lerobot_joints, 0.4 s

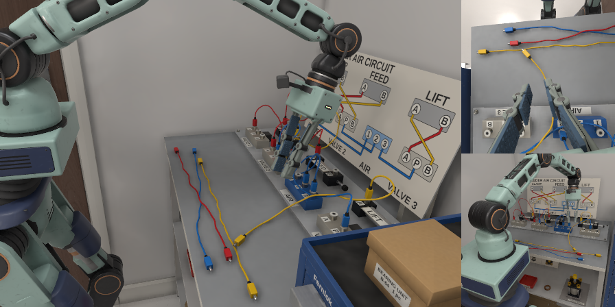R joints 11 58 -5 59 -5 84 -24, 561 -166 156, -37 -8 -93, -21 98 0, 25. Torso joints 401. Base. Camera 272 -794 504, 23 87 -43, 97 -25 2
{"j1.pos": 10.6, "j2.pos": 57.5, "j3.pos": -4.6, "j4.pos": 58.9, "j5.pos": -5.4, "j6.pos": 83.8, "j7.pos": -24.2, "grip.pos": 18, "t1.pos": 400.8, "forward.pos": 0.0, "left.pos": 0.0, "turn_left.pos": 0.0}

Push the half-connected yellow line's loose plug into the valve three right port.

{"j1.pos": 4.0, "j2.pos": 70.0, "j3.pos": -6.8, "j4.pos": 51.1, "j5.pos": -15.7, "j6.pos": 92.3, "j7.pos": -31.9, "grip.pos": 18, "t1.pos": 400.8, "forward.pos": 0.0, "left.pos": -0.2, "turn_left.pos": 0.0}
